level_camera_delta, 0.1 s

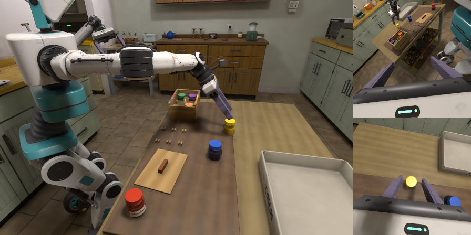R 216 381 733, 58 81 -12, -20 0 -98, 68. L -373 206 1214, 55 65 -52, -80 22 -56, 128. Base. Camera 503, -1 48 88, 100 2 0

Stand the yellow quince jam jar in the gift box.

R506521499 L500500500 B500500500
